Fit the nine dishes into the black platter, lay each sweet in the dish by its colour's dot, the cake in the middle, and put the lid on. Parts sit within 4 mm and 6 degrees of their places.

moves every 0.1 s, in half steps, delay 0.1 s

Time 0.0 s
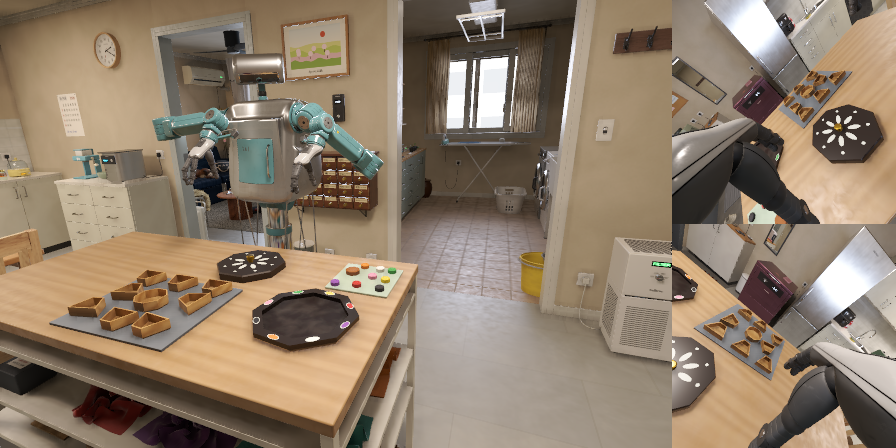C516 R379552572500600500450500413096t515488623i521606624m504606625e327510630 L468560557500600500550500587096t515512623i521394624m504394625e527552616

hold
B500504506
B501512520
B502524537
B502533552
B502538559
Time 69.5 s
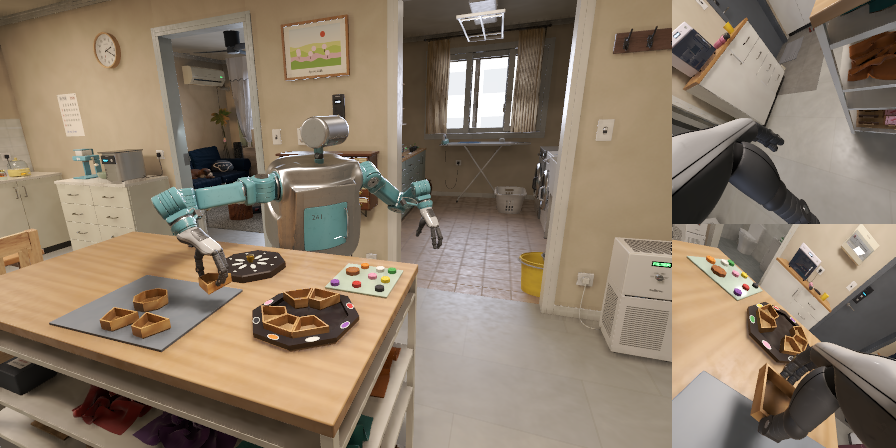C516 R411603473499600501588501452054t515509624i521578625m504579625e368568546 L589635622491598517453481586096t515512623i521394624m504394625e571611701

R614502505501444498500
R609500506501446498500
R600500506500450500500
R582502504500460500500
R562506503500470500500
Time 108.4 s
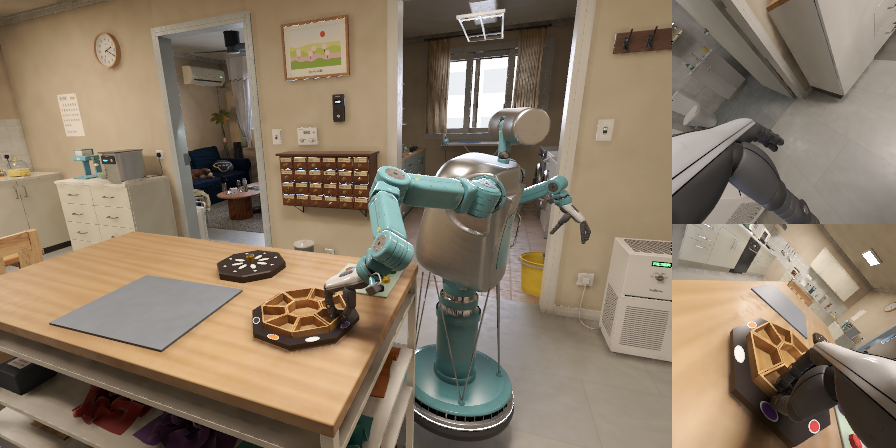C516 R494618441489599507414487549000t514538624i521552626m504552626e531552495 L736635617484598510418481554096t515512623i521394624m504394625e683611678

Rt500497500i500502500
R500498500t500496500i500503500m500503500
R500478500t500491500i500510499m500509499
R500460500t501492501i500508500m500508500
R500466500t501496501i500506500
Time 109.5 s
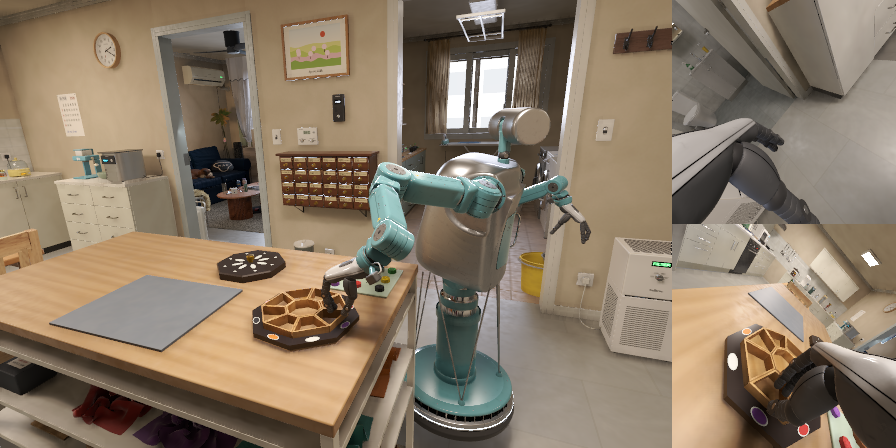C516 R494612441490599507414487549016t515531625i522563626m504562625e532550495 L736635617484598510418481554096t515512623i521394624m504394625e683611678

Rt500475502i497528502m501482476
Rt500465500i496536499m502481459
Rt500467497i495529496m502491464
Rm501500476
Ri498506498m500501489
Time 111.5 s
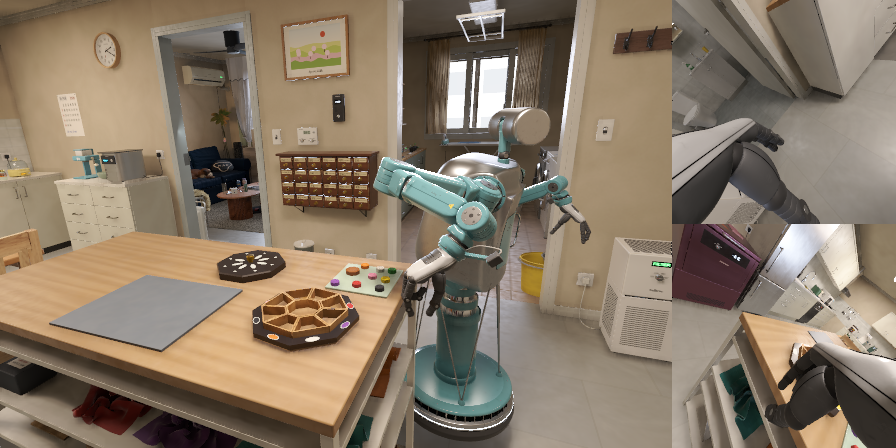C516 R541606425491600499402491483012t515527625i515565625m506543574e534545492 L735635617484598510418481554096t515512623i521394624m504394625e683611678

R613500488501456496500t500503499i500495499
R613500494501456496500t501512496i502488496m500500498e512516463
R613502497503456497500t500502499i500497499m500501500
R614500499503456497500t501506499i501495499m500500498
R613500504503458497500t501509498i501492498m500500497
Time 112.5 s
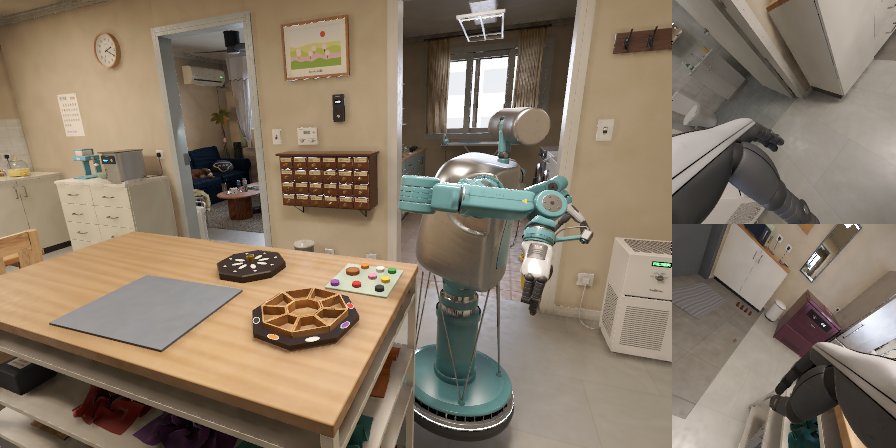C516 R601606425497600496443495418001t515535623i516558624m506543573e547553468 L735635617484598510418481554096t515512623i521394624m504394625e683611678

R612500524503460497500
R611500525501462498500t500499500m500500501
R611502528503462500500
R610502530503462500500
R610500532501462498500
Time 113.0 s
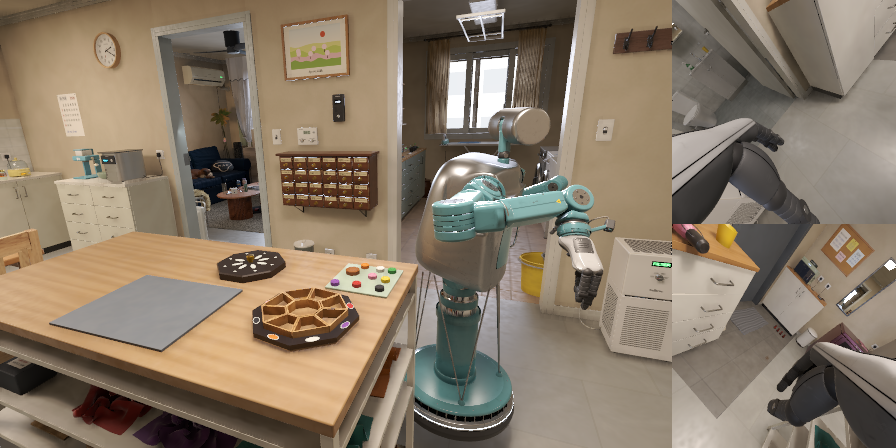C516 R631607432499600498476497403006t515532624i515562625m507543574e565566452 L736635617484598510418481554096t515512623i521394624m504394625e683611678

R603500535501466498500e593540467
R594500533503468500500e584524475
R578502527503474500500e565516483
R558506521501480498500e548510492
R536506513501488498500e527504496
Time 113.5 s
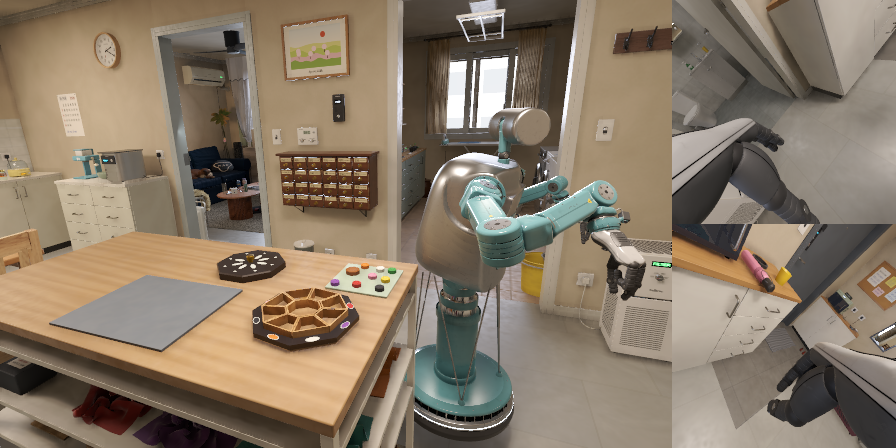C516 R656607440499600499506499400006t515531624i515562625m507543574e588576444 L736635617484598510418481554096t515512623i521394624m504394625e683612678

R515504507
hold
hold
hold
hold
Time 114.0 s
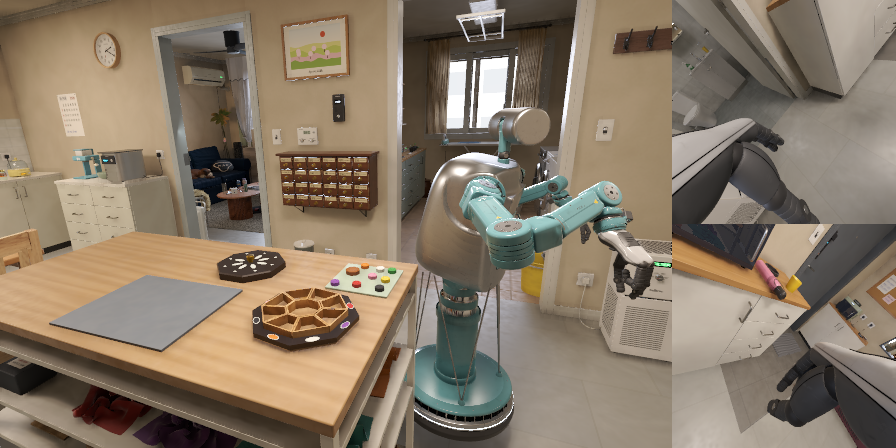C516 R661608442500600500511500401006t515531624i515562625m507543574e591577443 L735635617484598510418481554096t515512623i521394624m504394625e683611678

hold
hold
R498500499
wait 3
B498500500
B493499500
R499500502 B485497500
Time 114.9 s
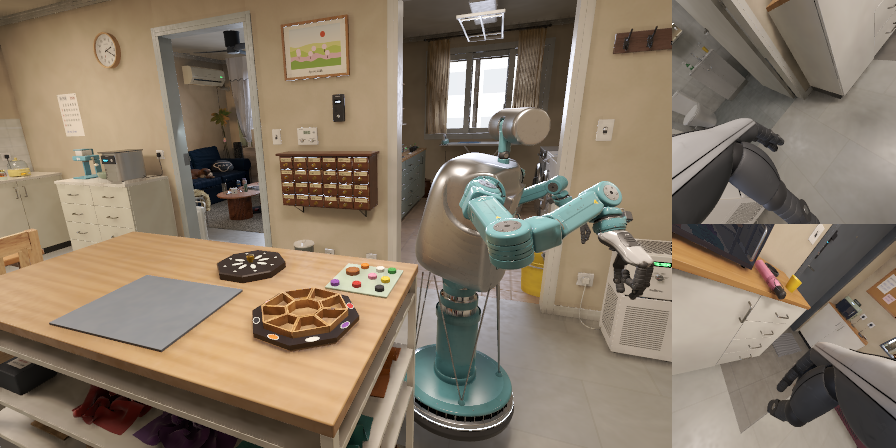C516 R661608442500600500511500401006t515531624i515562625m507543574e591577443 L735635617484598510418481554096t515512623i521394624m504394625e683611679

B478496500
B471495500
B464494500
B457492500
B452491500
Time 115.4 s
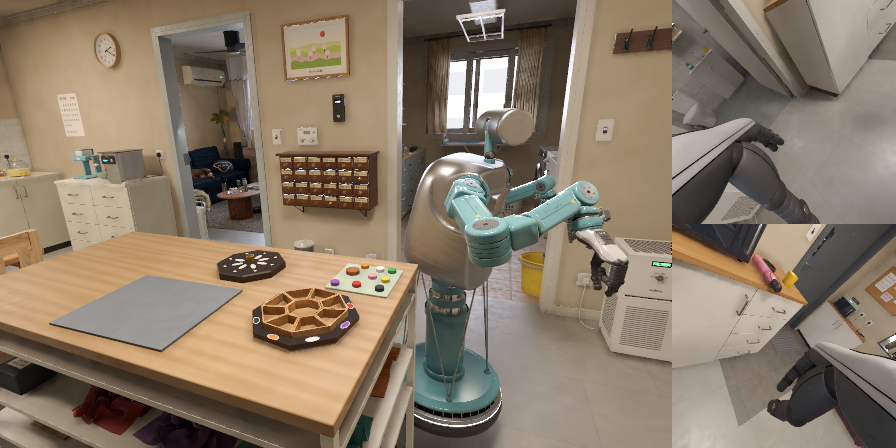C516 R648608448500600500511500401006t515531624i515562625m507543574e579577449 L723635623484598510418481554096t515512623i521394624m504394625e671611684

B447491500
B443490500
B439489500
B435489500
B433488500
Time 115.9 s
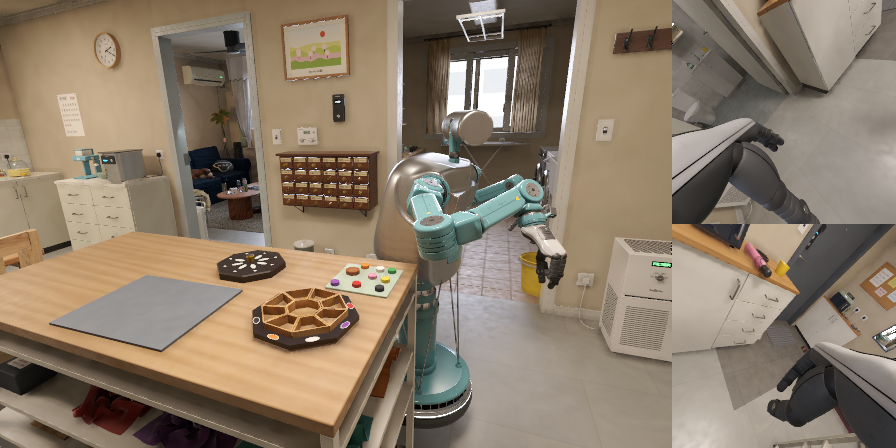C516 R620608460500600500511500401006t515531624i515562625m507543574e551577461 L695635635484598510418481554096t515512623i521394624m504394625e643611696

B431488500
B431488500
B431488500
B432488500
B434488500
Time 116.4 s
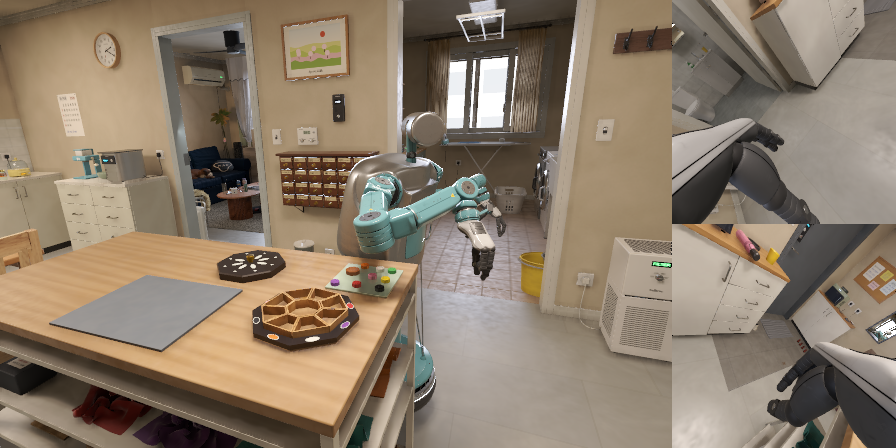C516 R585608475500600500511500401006t515531624i515562625m507543574e515577476 L660635650484598510418481554096t515512623i521394624m504394625e607611711

B436489500
B439489500
B444490500
B449491500
B454492500
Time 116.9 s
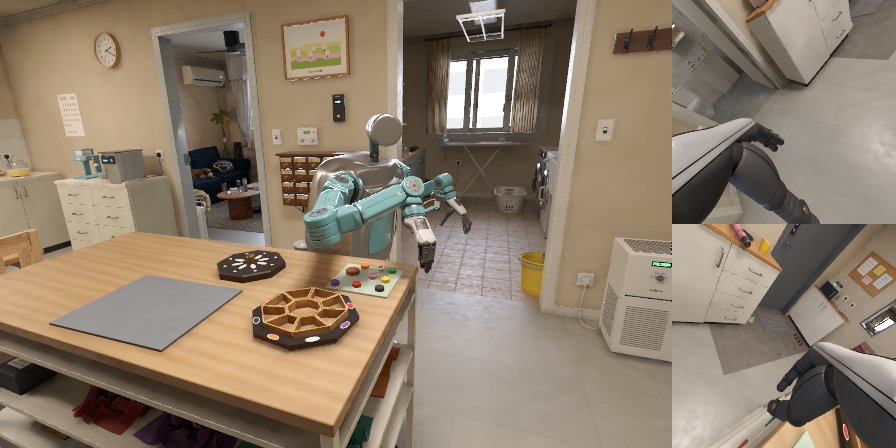C516 R552608489500600500511500401006t515531624i515562625m507543574e483577490 L627635664484598510418481554096t515512623i521394624m504394625e575611725

B460493500
B466494500
B473495500
B480497500
B487498500
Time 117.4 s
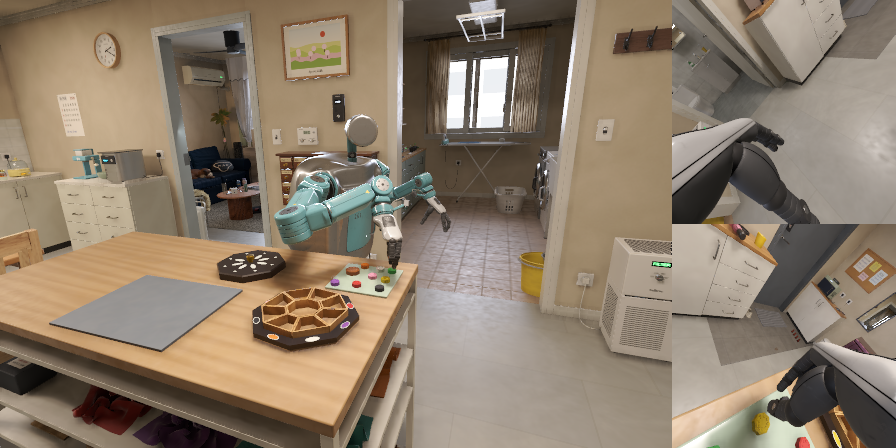C516 R533608498500600500511500401006t515531624i515562625m507543574e463577499 L608635673484598510418481554096t515512623i521394624m504394625e555611734

hold
hold
hold
hold
hold
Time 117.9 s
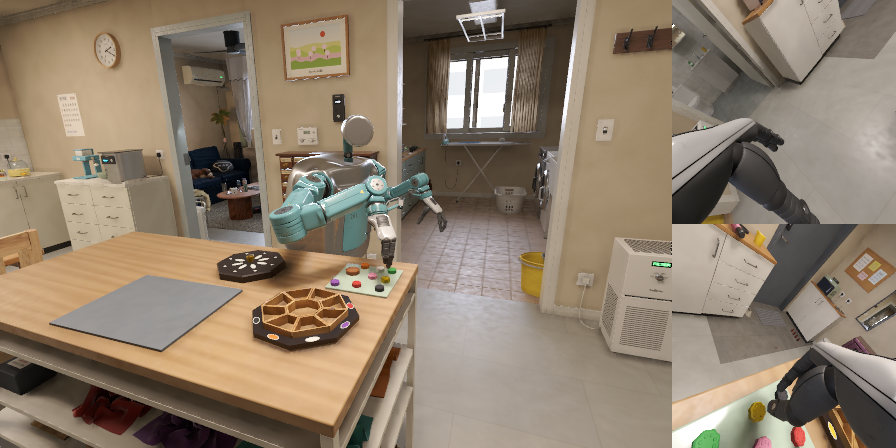C516 R530608499500600500511500401006t515531624i515562625m507543574e461577500 L605635674484598510418481554096t515512623i521394624m504394625e553611735

hold
hold
R499508504500494500500
R497516510500488500500
R496520512500484500500
R494520511500486500500
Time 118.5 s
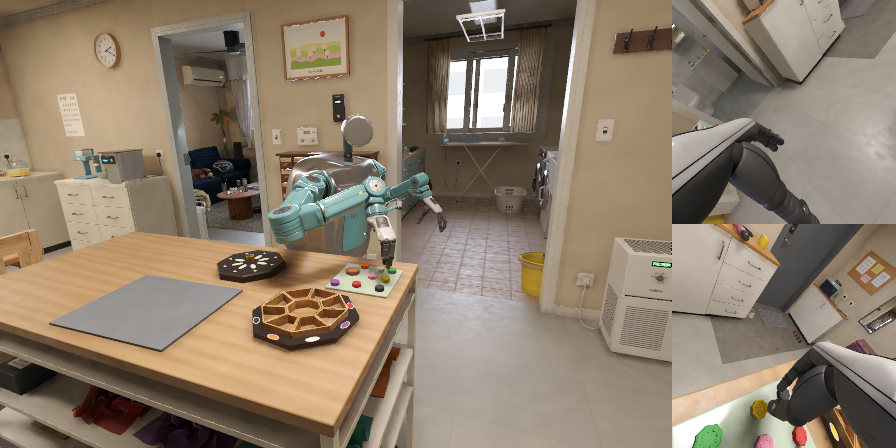C516 R530609500500600500515500401006t515531624i515562625m507543574e459577500 L605635674484598510418481554096t515512623i521394624m504394625e552611735

R497524507500492500500
R499528502
R500528500
R500522500
R500514500
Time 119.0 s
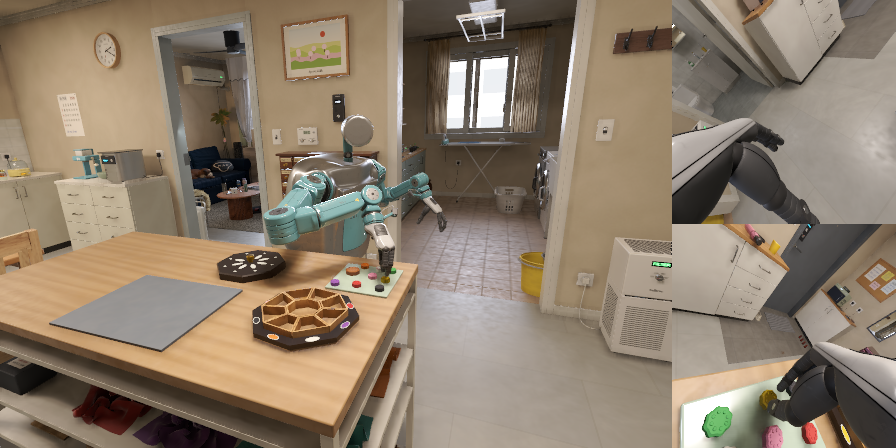C516 R529616502500600500521500402006t515531624i515562625m507543574e456578501 L605635674484598510418481554096t515512623i521394624m504394625e552611735

R500508500
hold
hold
Rt500502500i500498500
Rt500505500i500496500
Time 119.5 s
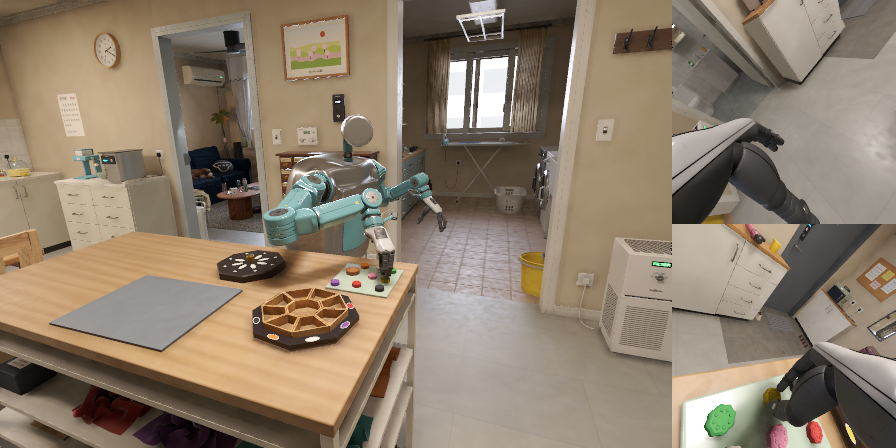C516 R529618502500600500521500402006t515531624i515562625m507543574e455578501 L605635674484598510418481554096t515512623i521394624m504394625e552611735

Ri500496500
Rt500504500i501495500
Rt500501500i500498500
Rt501503499i501496499m500500499
Rt500507497i501492497m500500497
Rt501509497i502491497
Rm500500497
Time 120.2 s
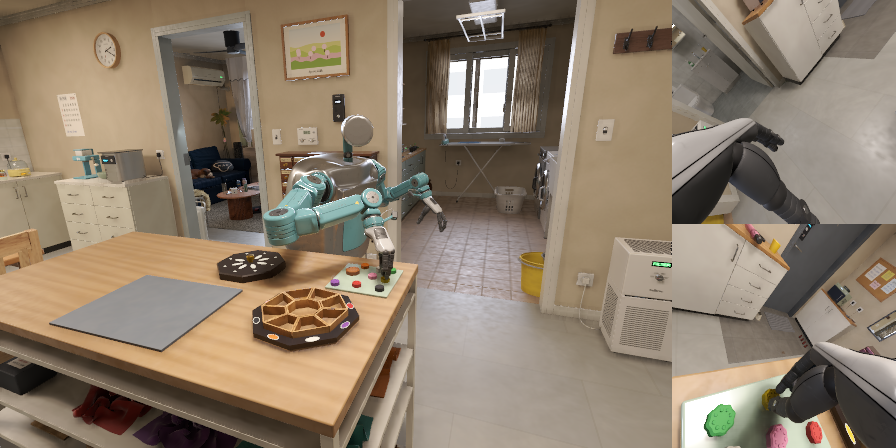C516 R529618502500600500521500402002t515535624i516559626m507543573e455578501 L605635674484598510418481554096t515512623i521394624m504394625e552611735

Rt501508497i501492497m500500497
Rt501509497i501491497m500500497
Rt501508498i501493498m500500497
Rt501505499i501496499m500500497
Rt500504499i500497499m500500497
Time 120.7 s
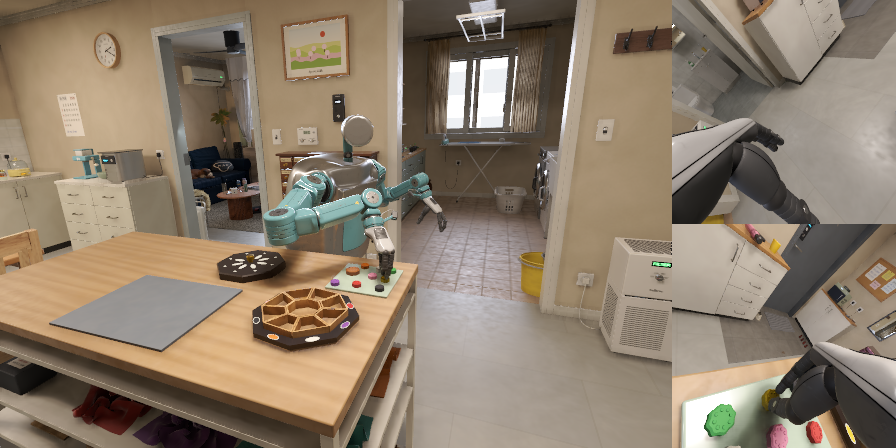C516 R529618502500600500521500402002t515534624i516558625m507544568e455578501 L605635674484598510418481554096t515512623i521394624m504394625e552611735

Rt500506498i500495498
R501498498i501494498m500501499
R500492500t501504499i501497499
R500484500m500500501
R503474500500498500500
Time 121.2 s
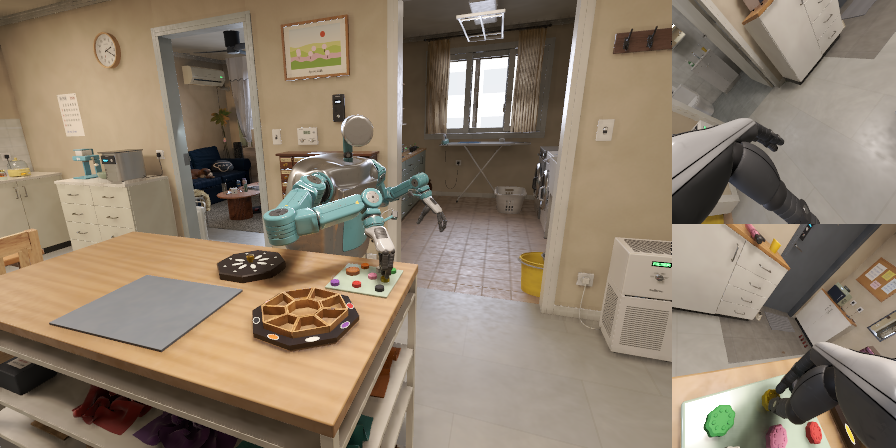C516 R529617502500600500521500402002t515534624i516559625m507544566e455578501 L605635674484598510418481554096t515512623i521394624m504394625e552611735

R508466499500496500500m500499502
R526462500500492500500
R548462501500484500500
R571472501500474500500
R585486499500470500500
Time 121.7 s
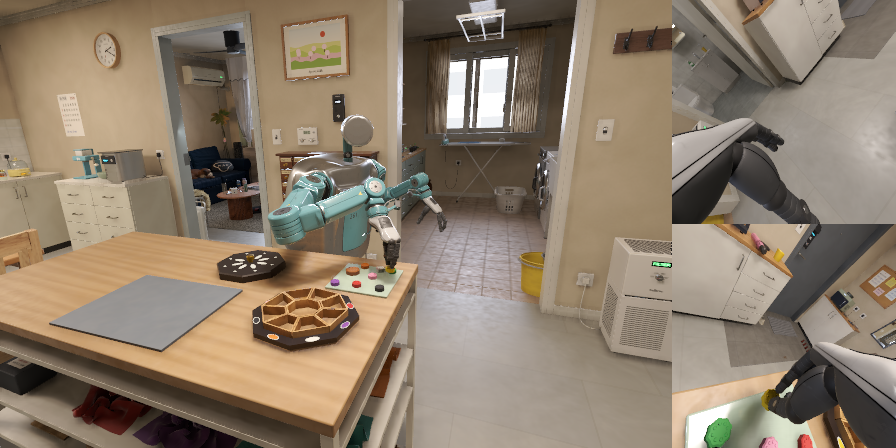C516 R534609502500600500528500404002t515534624i516559625m507543568e461578500 L605635674484598510418481554096t515512623i521394624m504394625e552611735

R592496500500468500500e564506498
R594502501500466500500t500505499i500495499e561504501
R590502500500468500500t500506498i500494498m500501499
R582500500500470497500t501507498m500501498
R568502501500476497500t501508498i501493498m500501498
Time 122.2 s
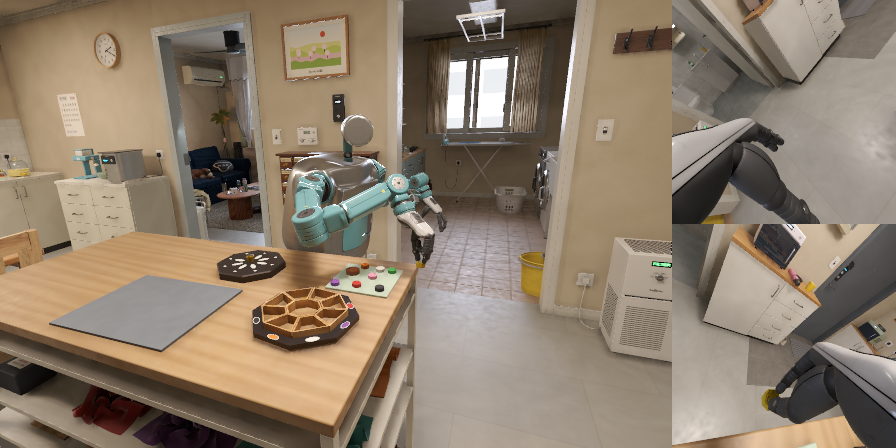C516 R558607502499600500554501416002t515535624i516559626m507544567e478579500 L605635674484598510418481554096t515512623i521394624m504394625e552611735

R550506502500482497500i502492497m500500497
R531508500500488500500i501493498m500500497
Rt500505499i500495499m500500499
R503500500t500504499i500497499m500500501
R500500500500500497500m500500503
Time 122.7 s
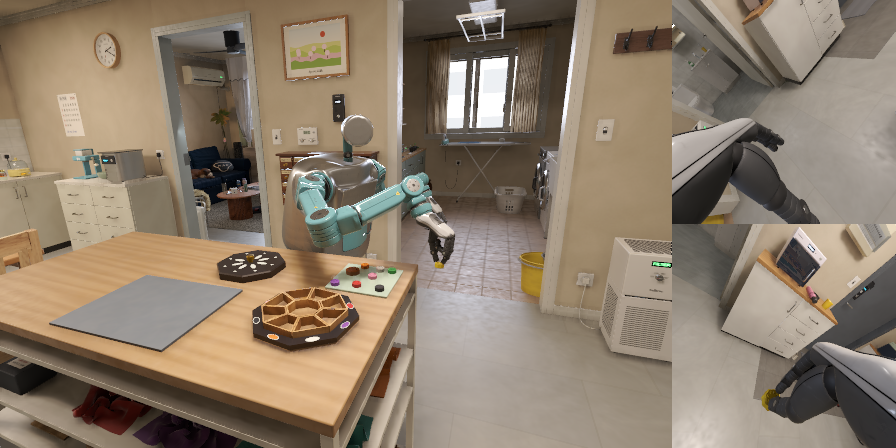C516 R570608502499600500566501425002t515535624i516559626m507545564e486580501 L605635674484598510418481554096t515512623i521394624m504394625e552611735

R500500500
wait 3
R500500500m500499501
hold
hold
B501500497
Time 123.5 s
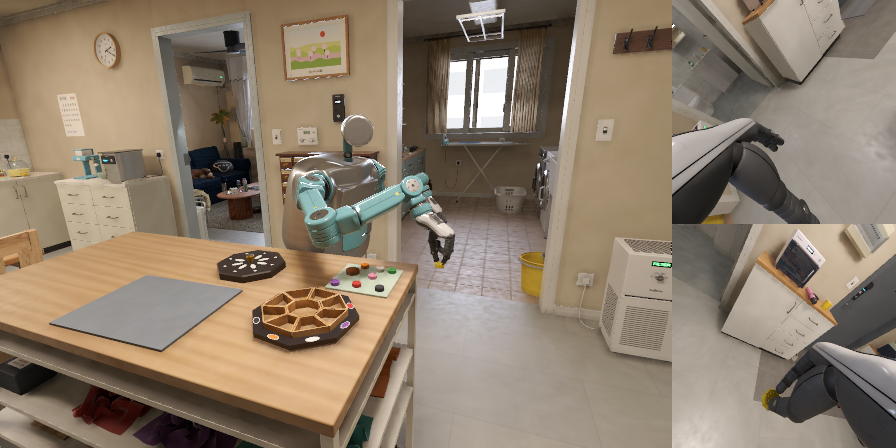C516 R570608502500600500566500425001t515535624i516559625m507544567e485581501 L605635674484598510418481554096t515512623i521394624m504394625e552611735

B502501489
B505503477
B507505464
B509506453
B511507444
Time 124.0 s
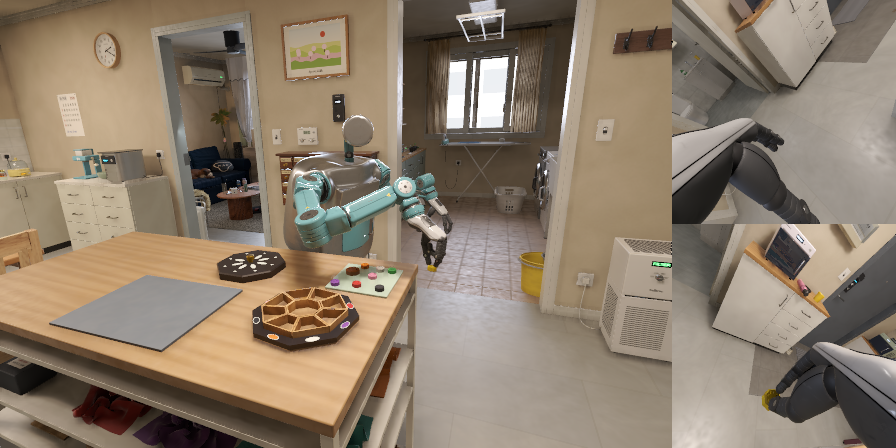C516 R561608495500600500559500419001t515535624i516559625m507544567e478580501 L610635664485598512423481561096t515512623i521394624m504394625e561611730

B513507436
B514508430
B514508426
B514509424
R500500500 B515509425
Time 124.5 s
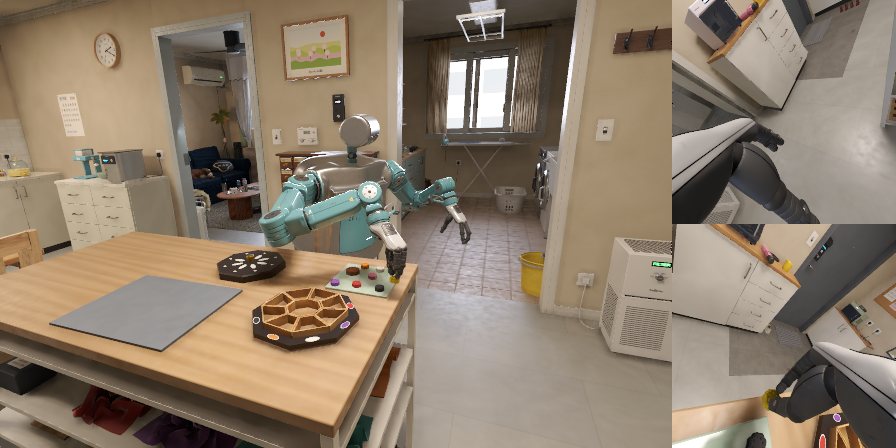C516 R533608480500600500539500408001t515535624i516559625m507544567e452581506 L620635633488598515439481577096t515512623i521394624m504394625e589611707

B515508428
B513507432
B512507438
B510506446
B508505456
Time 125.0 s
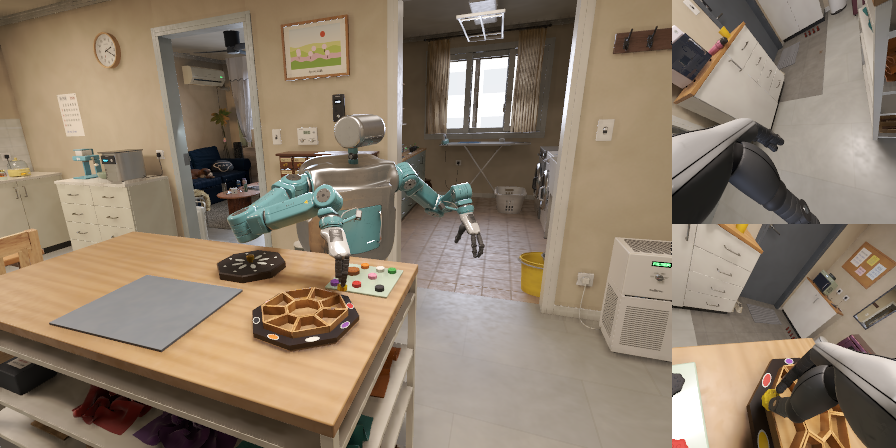C516 R494608471500600500511500401001t515535624i516559625m507544567e426581517 L621635592493598518464481591096t515512623i521394624m504394625e612611675

B506504467
B504503479
B502501491
hold
hold
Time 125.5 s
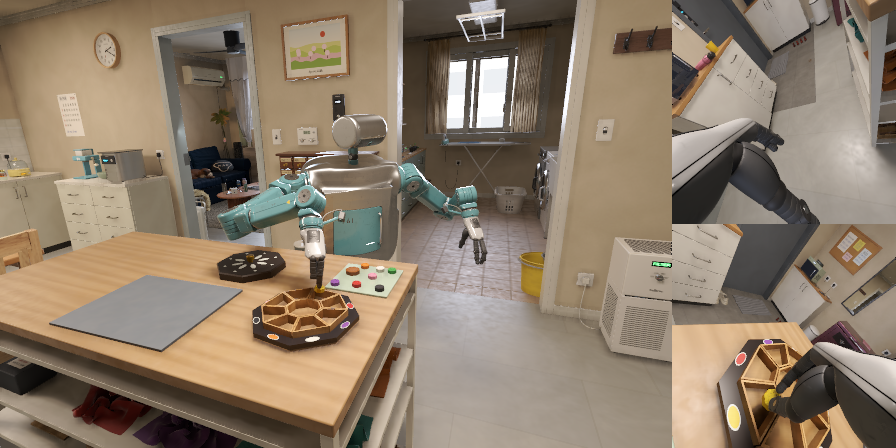C516 R482608471500600500502500400001t515535624i516559625m507544567e417581524 L620635580494598518472481594096t515512623i521394624m504394625e619611660

hold
hold
hold
R500512497500504500500
R501526496500506500500
R500534497
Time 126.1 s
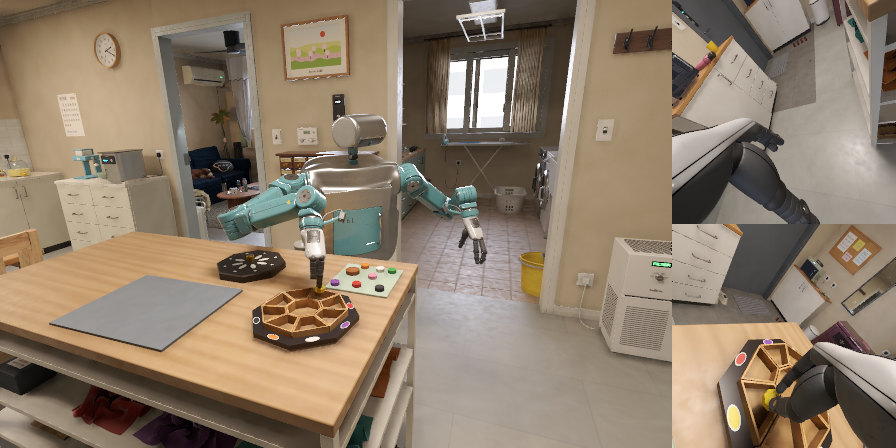C516 R482609470500600500501500400001t515535624i516559625m507544567e417581524 L620635580494598518472481594096t515512623i521394624m504394625e618611661

R500532500
R500524500
R500516500
R498508499
hold
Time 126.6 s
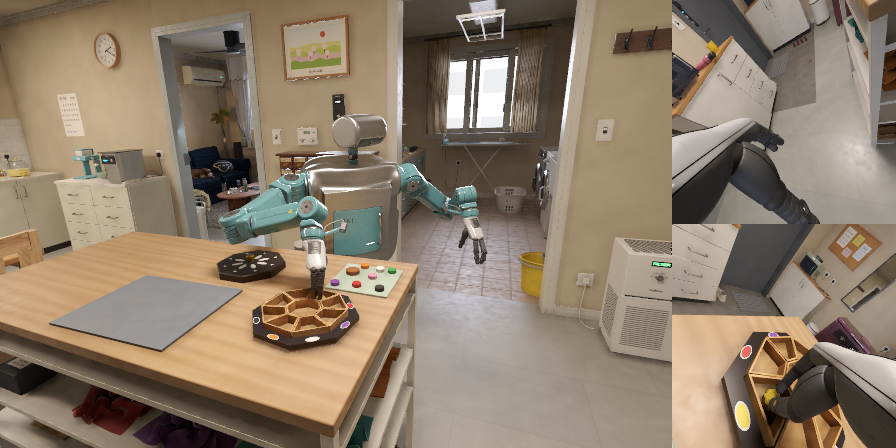C516 R482616470500600500499500400001t515535624i516559625m507544567e417584525 L620635580494598518472481594096t515512623i521394624m504394625e618611661

R500500500
hold
hold
R500502500t500503499m499500501
Rt500500499i500499499m499500502
R500502500t500497500i499502500
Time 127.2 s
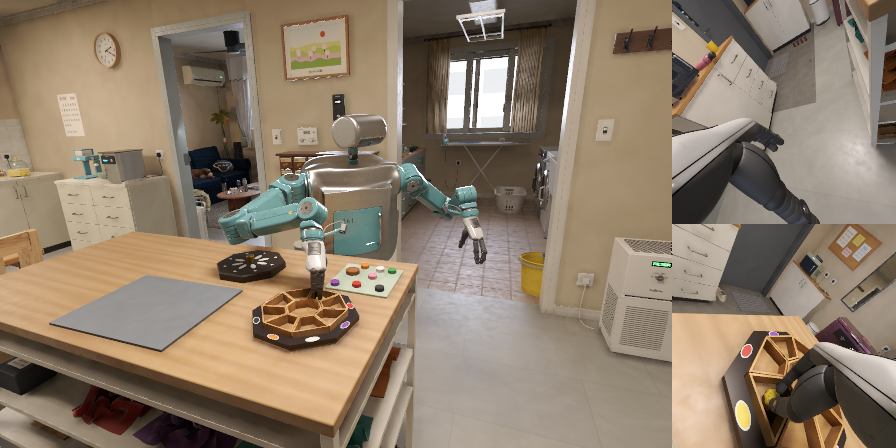C516 R482616470500600500499500400001t515535624i516559625m506543568e417584525 L620635580494598518472481594096t515512623i521394624m504394625e618611661

Rt500497500i499503500m500500502
Rm500500502
R500496500i500502500m500500502
R500480500m500500502
R502462504m500500502
